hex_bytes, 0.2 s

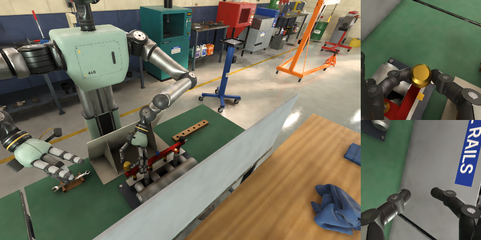R -311 481 317, 71 67 -23, 61 -74 -27, 29, tips 0 -24 145, 23 102 130, 0 23 147, -23 102 130. L -195 643 502, -32 67 -67, -90 0 43, 23, tips 0 21 144, 23 -85 143, 0 -20 146, -23 -77 145. Base. Camera 833, 3 61 79, 100 -5 0

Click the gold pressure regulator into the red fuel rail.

800800800800800800C528008008008008008008008008008008008007D07FF82780D80980FEF3800800800800800800800800800800800800800800800
